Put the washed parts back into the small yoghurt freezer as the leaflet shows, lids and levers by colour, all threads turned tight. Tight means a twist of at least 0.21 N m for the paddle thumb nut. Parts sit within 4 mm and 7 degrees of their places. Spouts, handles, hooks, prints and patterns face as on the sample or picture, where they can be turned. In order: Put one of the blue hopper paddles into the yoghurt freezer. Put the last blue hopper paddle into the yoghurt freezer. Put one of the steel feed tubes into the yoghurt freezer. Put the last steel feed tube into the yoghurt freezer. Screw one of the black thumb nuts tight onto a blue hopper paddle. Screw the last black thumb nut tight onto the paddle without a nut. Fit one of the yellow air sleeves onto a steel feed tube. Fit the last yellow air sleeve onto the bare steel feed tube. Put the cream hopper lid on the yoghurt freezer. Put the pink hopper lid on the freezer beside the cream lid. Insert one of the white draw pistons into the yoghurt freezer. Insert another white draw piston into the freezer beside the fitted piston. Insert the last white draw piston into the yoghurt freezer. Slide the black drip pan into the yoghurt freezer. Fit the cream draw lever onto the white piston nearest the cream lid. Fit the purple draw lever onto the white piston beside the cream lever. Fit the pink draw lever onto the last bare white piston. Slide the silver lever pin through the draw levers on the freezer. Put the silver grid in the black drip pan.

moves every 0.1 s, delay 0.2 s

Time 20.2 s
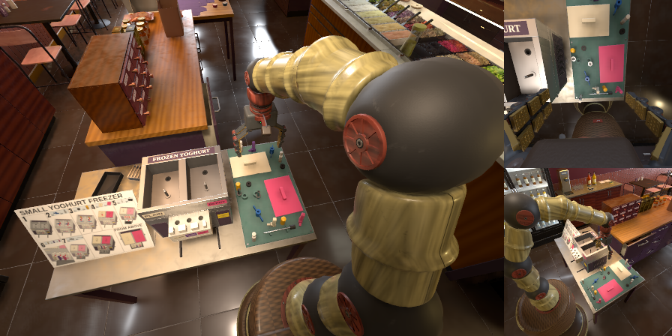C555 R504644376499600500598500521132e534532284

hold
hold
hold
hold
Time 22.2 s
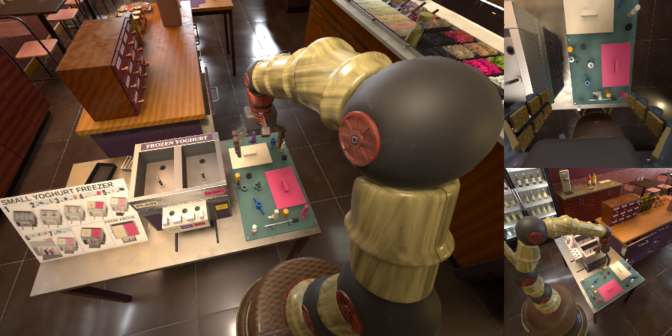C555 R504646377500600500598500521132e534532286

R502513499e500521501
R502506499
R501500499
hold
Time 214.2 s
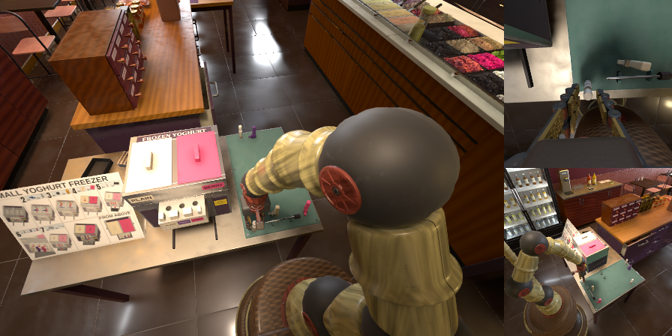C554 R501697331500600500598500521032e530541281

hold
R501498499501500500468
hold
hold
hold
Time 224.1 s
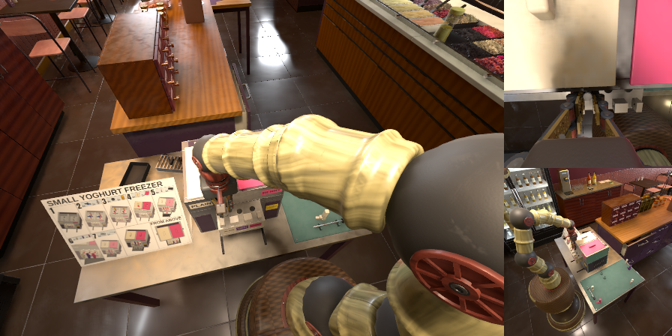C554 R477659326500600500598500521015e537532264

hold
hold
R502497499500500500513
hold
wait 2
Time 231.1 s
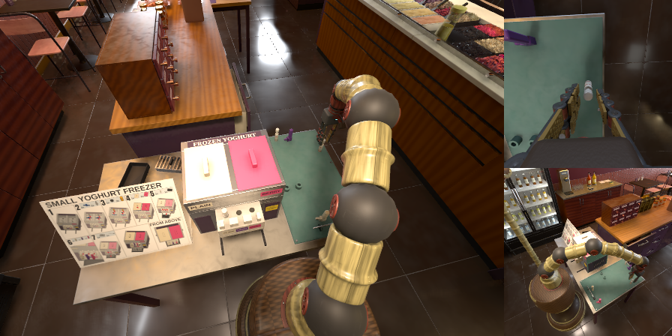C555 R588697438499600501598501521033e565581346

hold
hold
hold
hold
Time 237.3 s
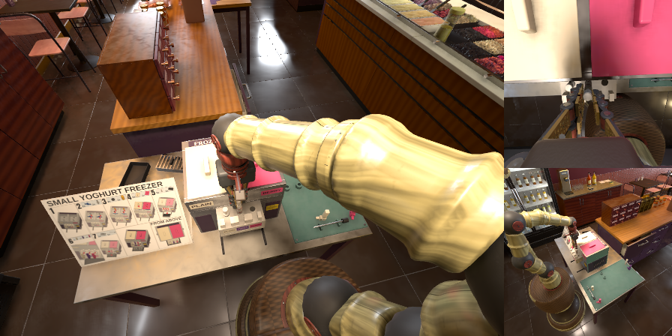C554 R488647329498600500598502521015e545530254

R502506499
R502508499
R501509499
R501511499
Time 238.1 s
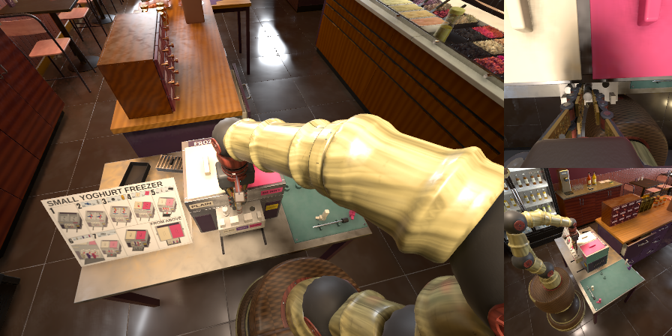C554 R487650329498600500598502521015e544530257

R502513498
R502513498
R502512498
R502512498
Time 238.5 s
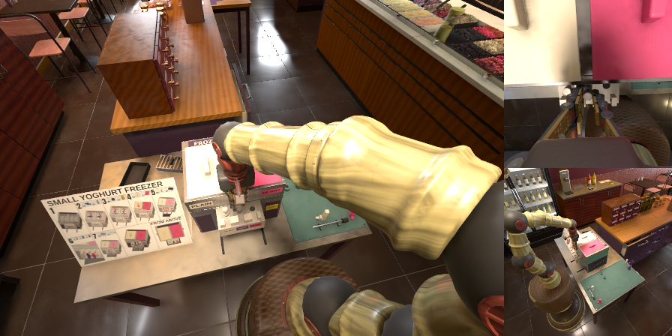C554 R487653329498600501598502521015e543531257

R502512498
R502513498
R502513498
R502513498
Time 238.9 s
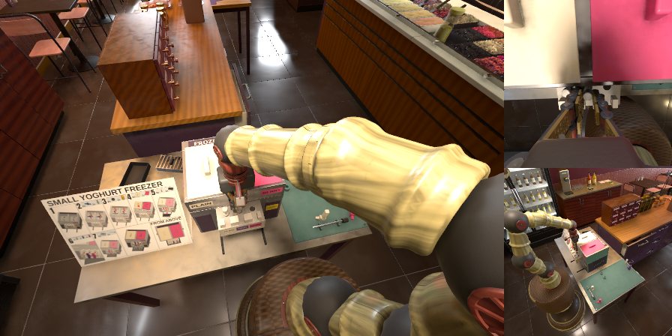C554 R487655329498600501598502521015e542531258

R502513498
R502513498
R502513498
R501513498
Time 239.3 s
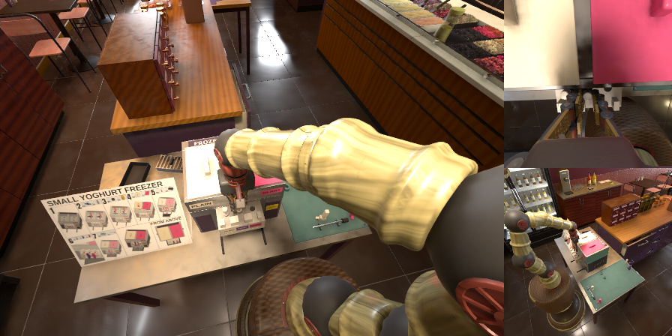C554 R487658329498600501598502521015e542531260

R501513498
R502513498
R502514498
R501499500500500500500
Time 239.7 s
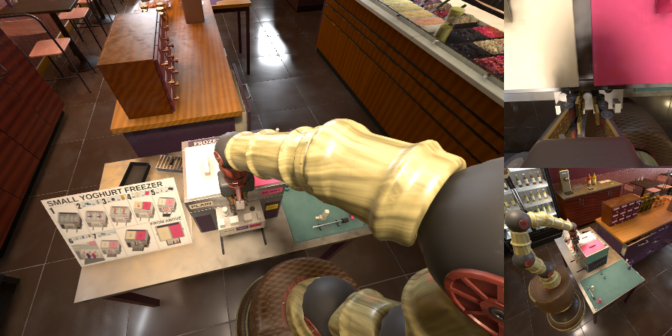C554 R487659329498600501598502521015e541531261

R501499499
hold
hold
hold
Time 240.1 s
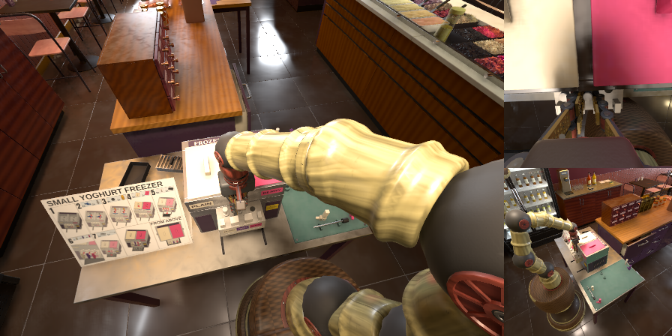C554 R488659329498600501598501521015e541531260

hold
R501499498500500501513
hold
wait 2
R502498499
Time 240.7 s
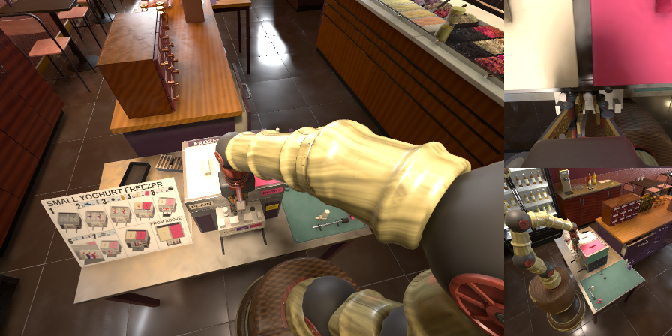C554 R488659328498600501598502521021e542531259

hold
hold
hold
R501486500500500500504
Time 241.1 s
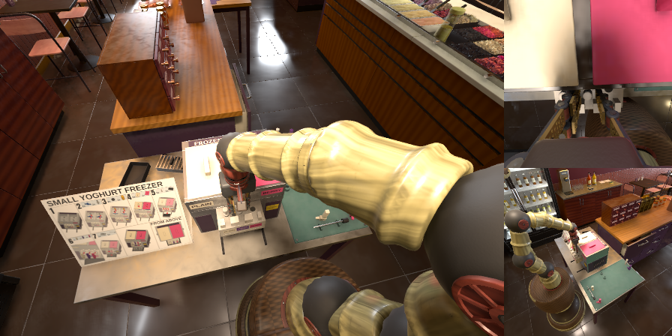C554 R488659328498600500598502521029e542531259

R502471501
R507456505
R513451511
R521454523500500499500
R527462533
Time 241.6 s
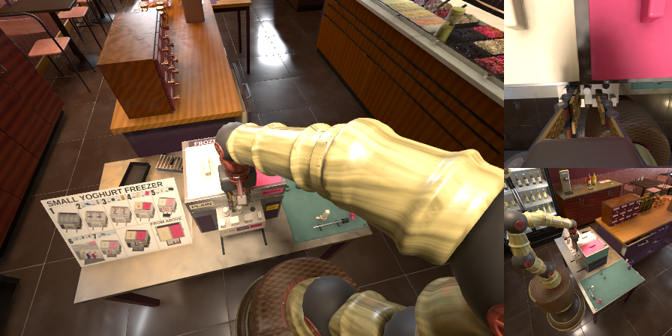C554 R489647330497600501598502521029e546530253

R531474542
R532482547
R532489550
R530493551
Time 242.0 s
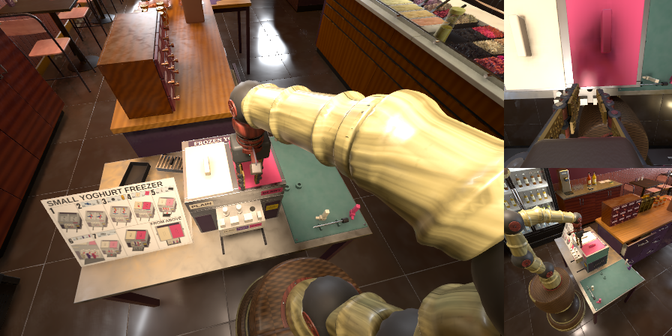C554 R499633344498600500598502522033e544529257

R529498552
R528501552
R528505553
R528507553
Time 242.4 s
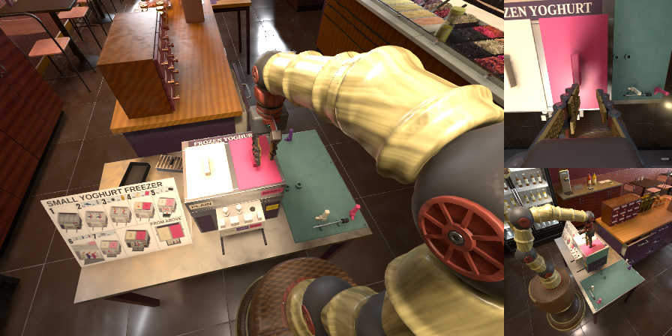C554 R511631364498600500598502522033e539530271

R527511552
R526515551
R523521550
R520525550
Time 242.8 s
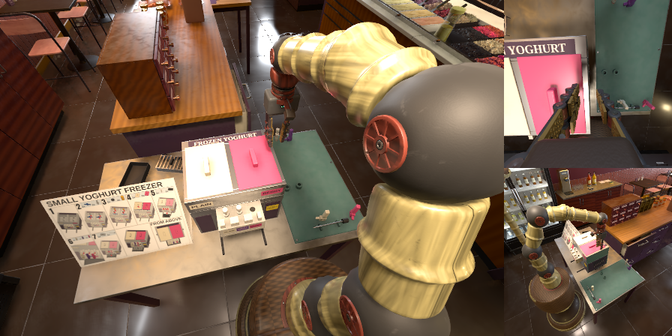C555 R521635385498600500598502521033e538534289

R515530549
R512533549
R509535548
R507535547
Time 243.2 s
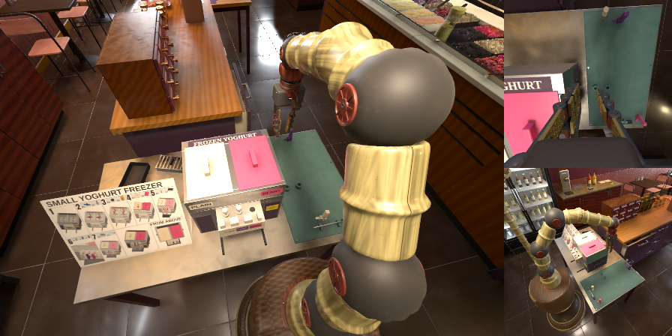C555 R527645405498600500598502521033e538542309

R506535546
R505536546501500499500
R504537547
R503538547
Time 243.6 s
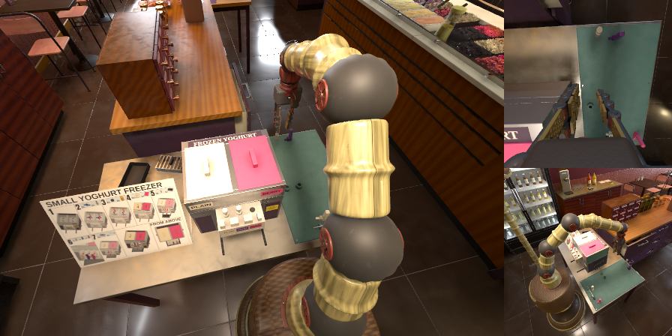C555 R530659424499600500598501521033e538555327

R503537546
R503538545
R503538543
R502538539
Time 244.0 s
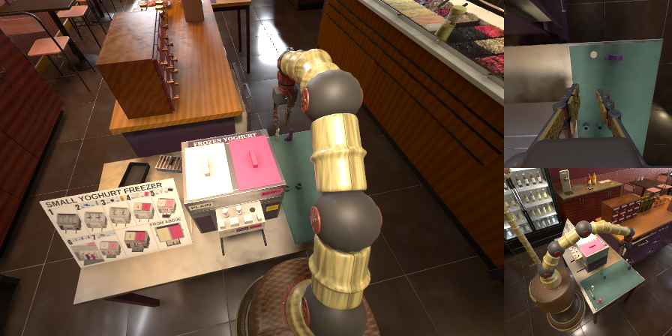C555 R531674442500600499598501521033e538573344

R501533527
R500527513
R500515503
R500505499
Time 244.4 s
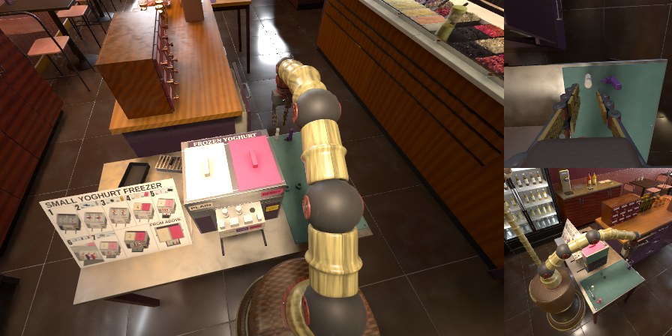C555 R532688455500600500598501521033e538589354

hold
hold
hold
hold
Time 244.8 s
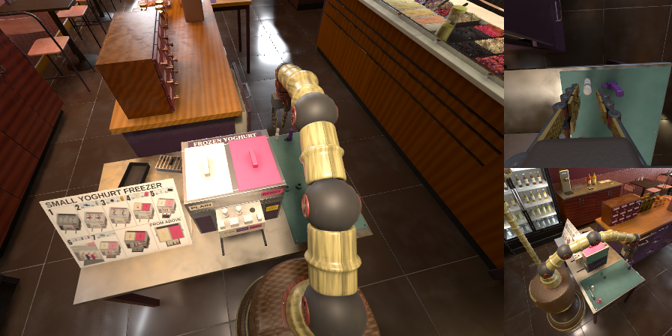C555 R532691456499600501598500521033e538590355

hold
R499498498
hold
hold
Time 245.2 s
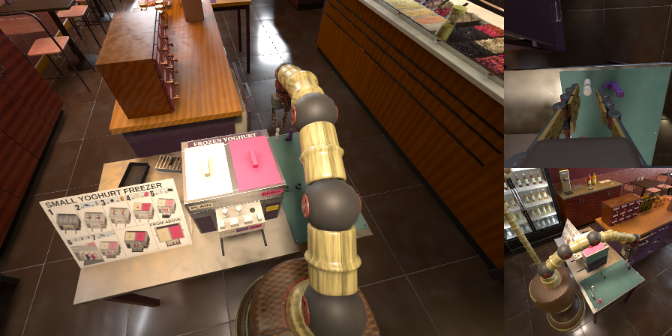C555 R532691456499600501598500521033e538590355

hold
R500505499
R500512499
R500516498
R500513499
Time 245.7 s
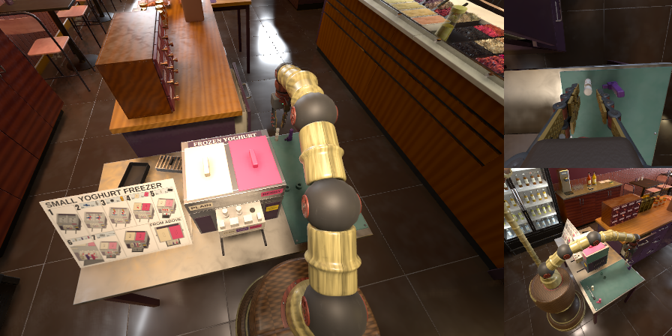C555 R531692457499600501598500521033e538591356

R500506499
R500501499
hold
hold
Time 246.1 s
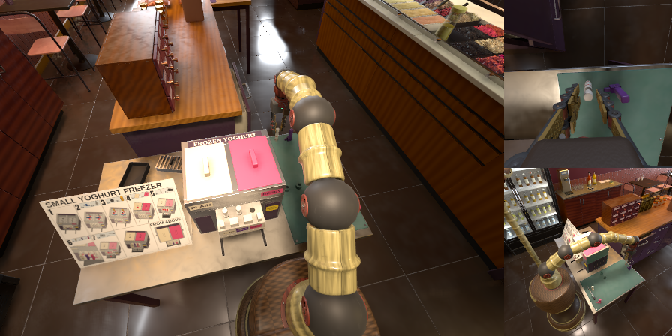C555 R531697456499600500598500521033e538593356

R500498498500500500468
hold
hold
hold
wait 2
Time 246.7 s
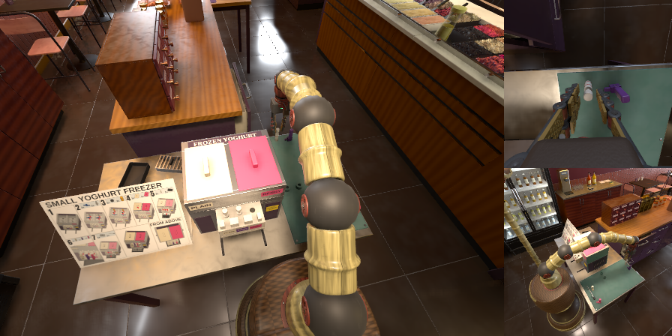C555 R531697456500600501598500521028e538593356

hold
hold
hold
hold
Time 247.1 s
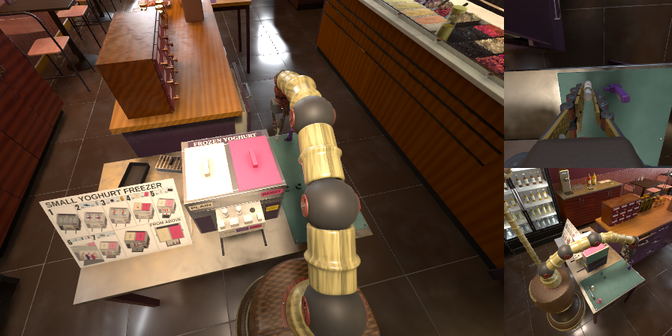C555 R531697456499600500598500521016e538593356

hold
hold
R500487496
R500474491
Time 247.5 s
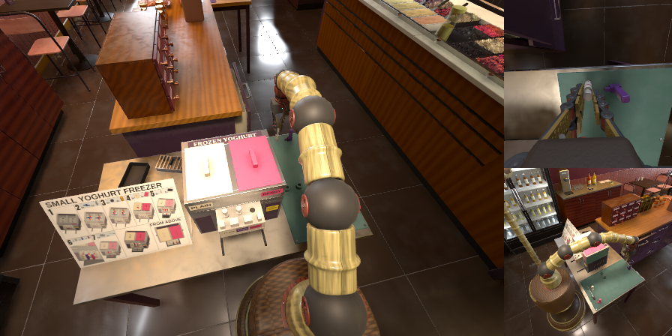C555 R531697456500600500598500521015e538593356

R498463478
R497461464
R497461456
R497460455
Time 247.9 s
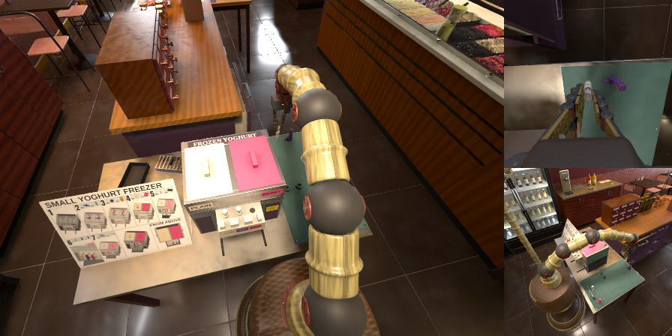C555 R531686448499600501598500521015e537580348

R497462454
R497462454
R498462454
R499462454
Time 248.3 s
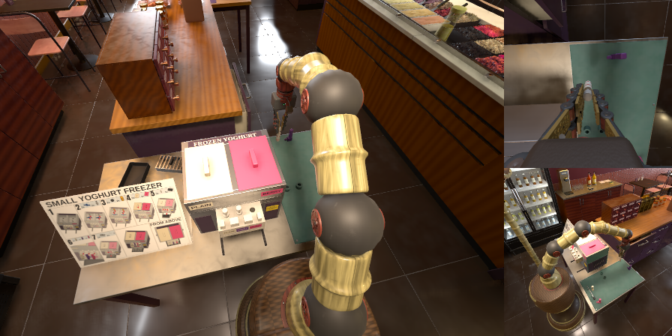C555 R529671431500600502598500521015e537561333

R499462454
R499462454
R499461455
R500461455
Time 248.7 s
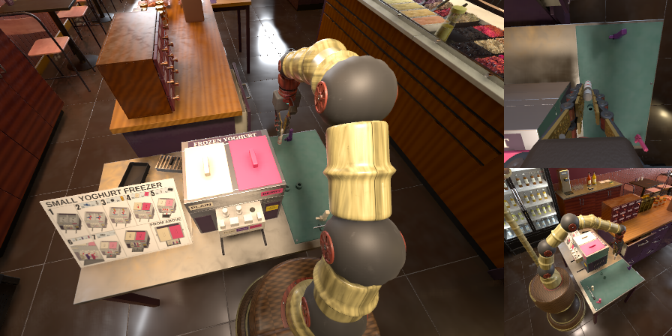C555 R529656413499600502598500521015e538547315

R501461455
R502461456
R502460456
R501461455
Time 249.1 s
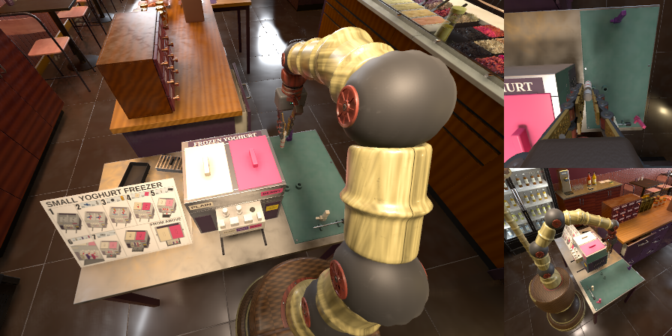C555 R529641395499600502598500521015e539536296

R500463453
R498465452
R494469450
R491473449
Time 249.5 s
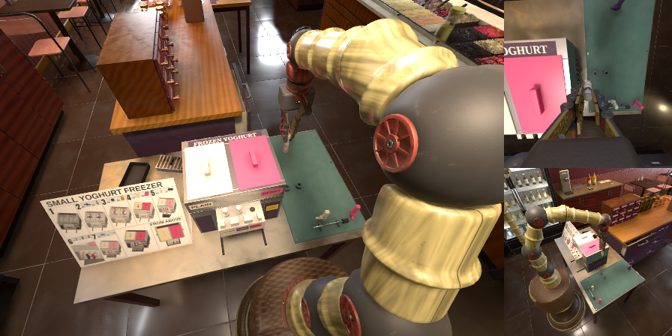C555 R529627377499600502598500521015e541530276

R486479447
R483484447
R479491447
R476496448
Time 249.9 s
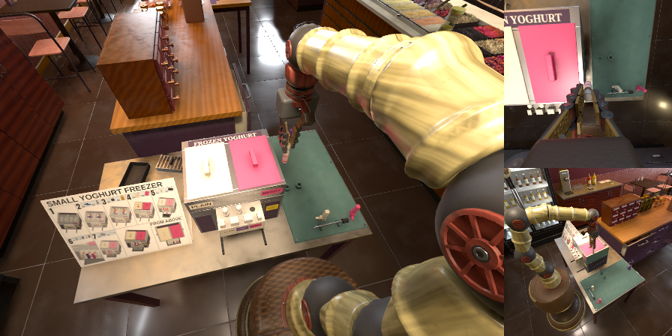C554 R523619357500600502598500521015e543528255

R472504451
R470512455
R468524465
R467533475
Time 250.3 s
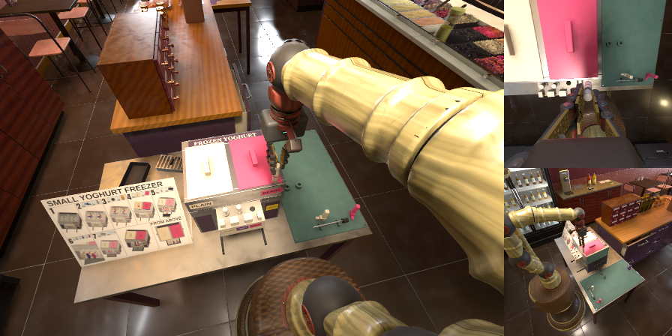C554 R513621338500600501598500521015e549530242

R469541488
R475544496
R485538500
R493528500
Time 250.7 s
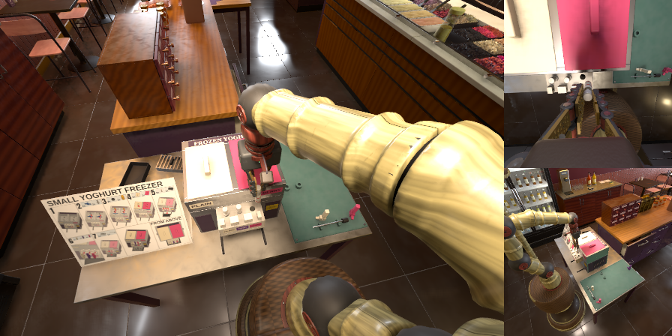C554 R500636331500600500598500521015e549530247

R499515500
hold
hold
hold
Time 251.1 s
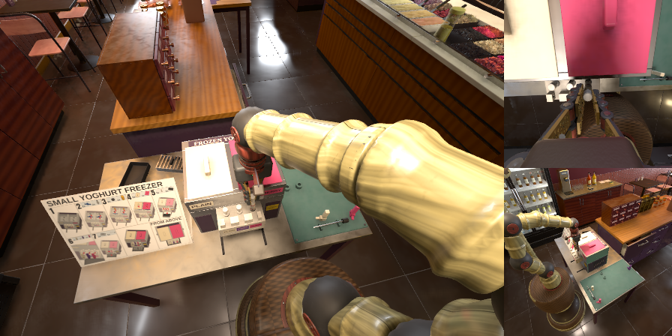C554 R499644331499600500598501521015e548531250

hold
hold
hold
R502498500
